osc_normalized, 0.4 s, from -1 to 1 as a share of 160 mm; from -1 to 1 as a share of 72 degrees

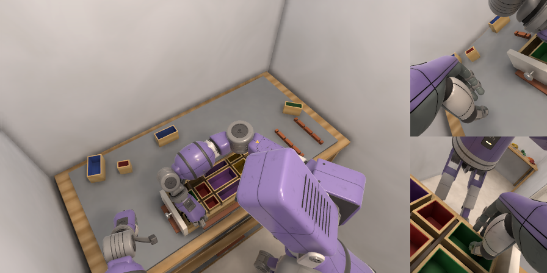R 419 -23 79, -6 -2 -100, -95 31 5, 17, tips 15 31 124, 21 65 125, 4 61 123, -10 40 66. L 569 140 185, 0 0 -100, -71 71 0, 20, tips 14 -29 124, 21 -66 126, 4 -62 126, -10 -40 66. Base. Camera 236 286 1104, 26 -52 -81, -90 -45 0

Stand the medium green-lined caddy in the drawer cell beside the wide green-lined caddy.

[0.003, -0.007, 0.112, 0.000, 0.000, 0.000, 0.78, 0.007, 0.051, -0.013, 0.014, -0.023, -0.006, 0.017, -0.005, 0.004, 0.000, 0.001, -0.015, 0.000, 0.000, 0.000, 0.000, 0.000, 0.000, 0.60, 0.000, 0.000, 0.000, 0.000, 0.000, 0.000, 0.000, 0.000, 0.000, 0.000, 0.000, 0.000, 0.000, 0.000, 0.000]
